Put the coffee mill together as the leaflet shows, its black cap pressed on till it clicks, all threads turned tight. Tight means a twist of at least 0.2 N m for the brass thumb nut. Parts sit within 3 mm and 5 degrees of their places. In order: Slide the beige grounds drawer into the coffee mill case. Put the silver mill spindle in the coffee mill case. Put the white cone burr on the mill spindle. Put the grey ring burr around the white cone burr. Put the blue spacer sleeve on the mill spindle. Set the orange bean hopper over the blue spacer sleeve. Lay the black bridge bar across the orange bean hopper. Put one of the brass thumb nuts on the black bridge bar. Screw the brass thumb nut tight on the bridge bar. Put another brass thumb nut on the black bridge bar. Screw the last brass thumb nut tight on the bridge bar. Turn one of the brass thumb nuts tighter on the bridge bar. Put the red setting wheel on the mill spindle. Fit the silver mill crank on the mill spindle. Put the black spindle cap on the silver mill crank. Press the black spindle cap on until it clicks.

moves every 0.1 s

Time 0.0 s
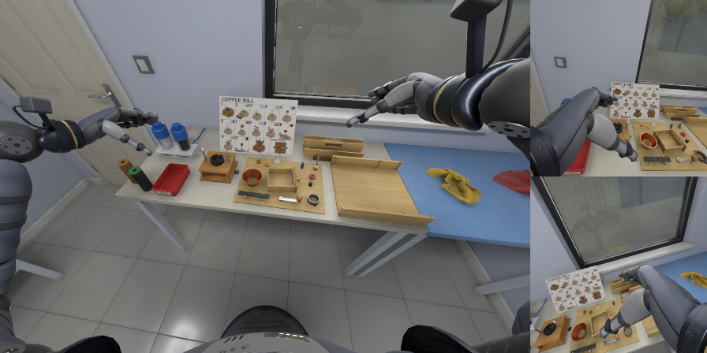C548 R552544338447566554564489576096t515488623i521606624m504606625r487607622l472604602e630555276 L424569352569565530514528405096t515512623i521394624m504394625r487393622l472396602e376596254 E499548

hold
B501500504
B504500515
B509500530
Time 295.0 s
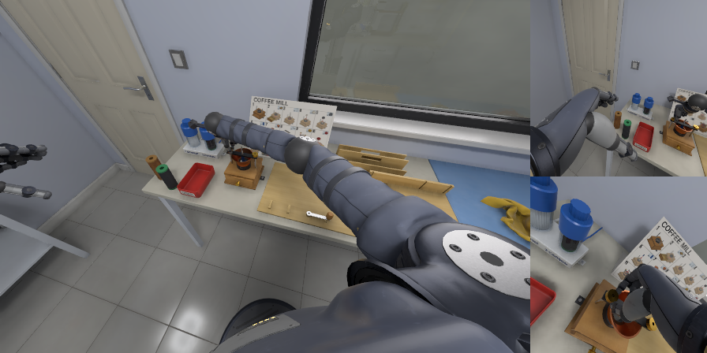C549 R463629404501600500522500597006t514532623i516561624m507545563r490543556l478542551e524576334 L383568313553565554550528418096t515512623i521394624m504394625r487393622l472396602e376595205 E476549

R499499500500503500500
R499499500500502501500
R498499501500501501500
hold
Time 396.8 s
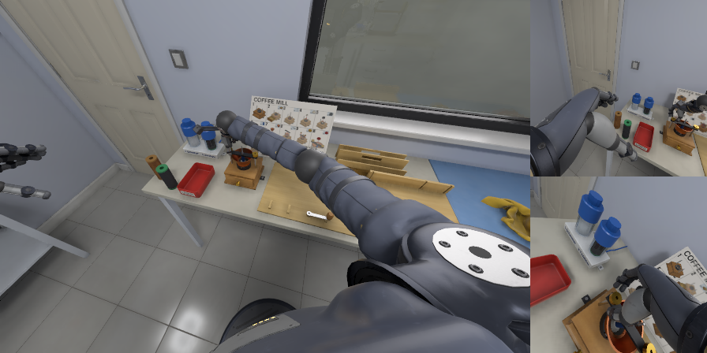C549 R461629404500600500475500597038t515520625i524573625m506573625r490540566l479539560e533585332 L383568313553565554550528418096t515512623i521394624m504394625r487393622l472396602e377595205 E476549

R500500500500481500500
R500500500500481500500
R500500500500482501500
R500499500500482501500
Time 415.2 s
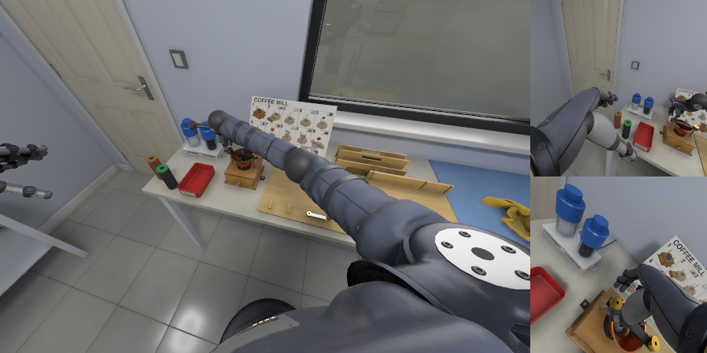C549 R459628406499600502500498600039t515519624i523574626m506573625r490540566l478539559e525582331 L383568313553565554550528418096t515512623i521394624m504394625r487393622l472396602e377595205 E476549

Rt500501501i500499500
hold
R499500499 L500500499
hold
L500500499
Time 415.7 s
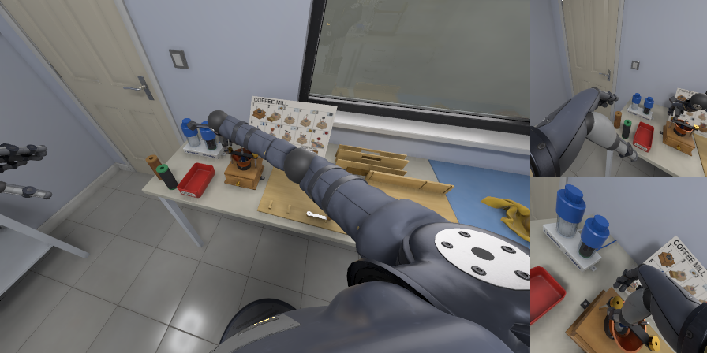C549 R459628405499600502500498600038t515520624i523573626m506573625r490541566l478539560e524582331 L383568313553565554550528418096t515512623i521394624m504394625r487393622l472396602e377595205 E476549

hold
R500499500
hold
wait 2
R501502497499493499500
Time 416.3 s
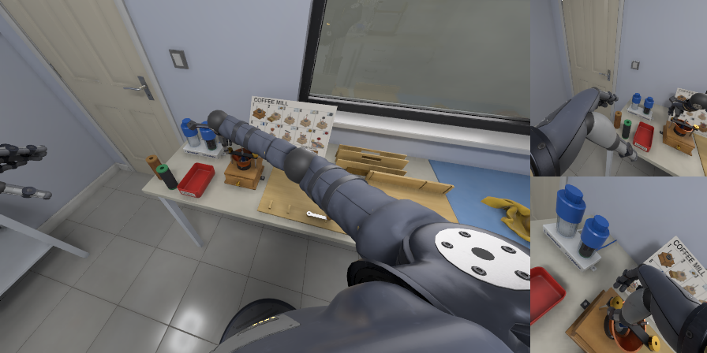C549 R459628405499600502500498600038t515520625i523573626m506573625r490541566l478539560e524582331 L383568313553565554550528418096t515512623i521394624m504394625r487393622l472396602e377595204 E476549

R502504494498485499500
R503503495499482500500
R502501498500482501500
R502500500500482500500
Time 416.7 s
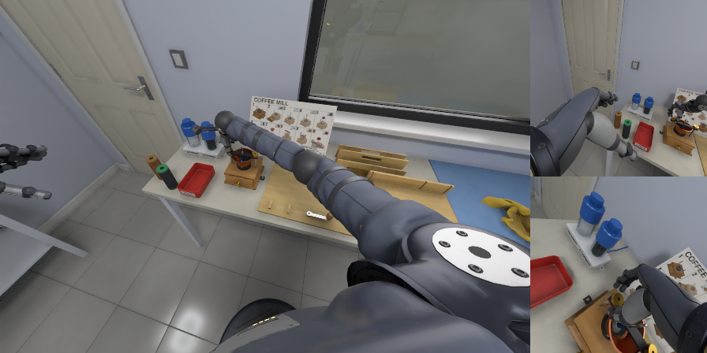C549 R459629404500600500479500598038t515520625i523573626m506573625r490541566l478539560e531585332 L383568313553565554550528418096t515512623i521394624m504394625r487393622l472396602e377595204 E476549

R501500500500481500500
R501500500500481500500
R501500500500482500500
R501499500500482501500
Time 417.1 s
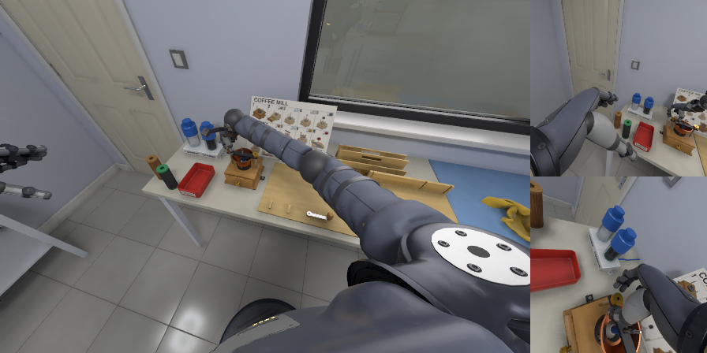C549 R460629403500600500449500586038t515520625i523573626m506573625r490541566l478539560e536585333 L383568313553565554550528418096t515512623i521394624m504394625r487393622l472396602e377595204 E476549

R501499500500483501500
R502500500500490500500
hold
R500500500
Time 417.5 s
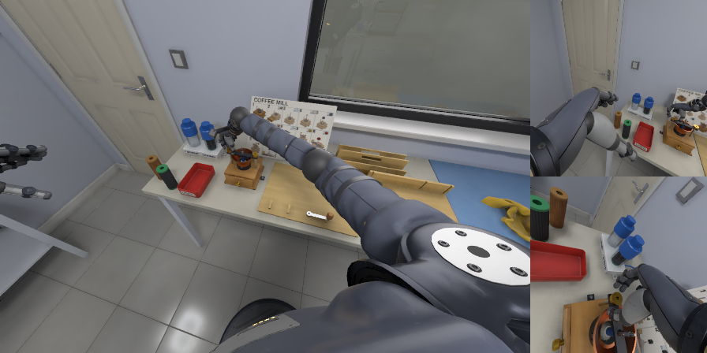C549 R460629403500600500436500577038t515520625i523573626m506573625r490541566l478539560e537585333 L383568313553565554550528418096t515512623i521394624m504394625r487393622l472396602e377595204 E476549

Rt500504500i500494500m500496500
Rt500505500m500495500
Rt500505500i500493500m500495500
Rt500505500i500493500m500495500
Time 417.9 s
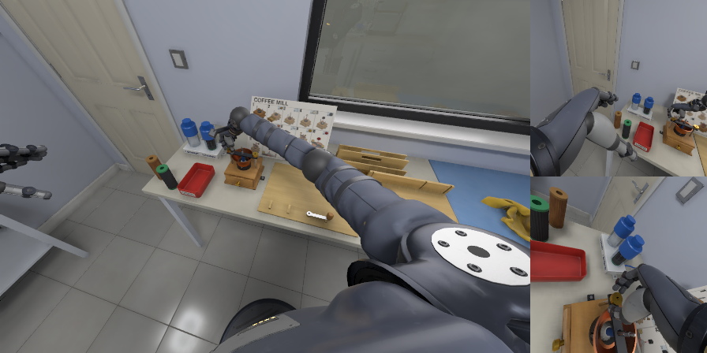C549 R460629404500600500436500577027t515525625i523566626m506568625r490541566l478539560e537585333 L383568313553565554550528418096t515512623i521394624m504394625r487393622l472396602e377595204 E476549

Rt500505500i500493500m500495500
Rt500505500i500493500m500495500
Rt500505500i500493500m500495500
Rt500500499i500493500m500495500
